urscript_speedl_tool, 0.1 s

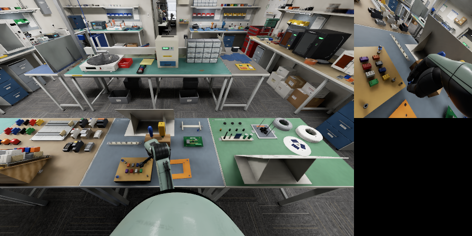R -161 710 373, -3 100 2, -51 -4 86, 5, tips 20 43 149, 31 68 150, 8 67 150, -14 52 68. Base. Head 0 45. Camera 811, 0 71 71, 100 0 0

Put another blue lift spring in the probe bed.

speedl(in_tool([0.053, -0.004, 0.047, 0.00, 0.00, 0.00]), a=5)
rq_move(255)
set_thumb([0.000, 0.000, 0.000])
set_index([0.000, 0.000, 0.000])
set_middle([0.000, 0.000, 0.000])
set_ring([0.000, 0.000, 0.000])
set_base([0.000, 0.000, 0.00])
set_head([0.00, 0.00])
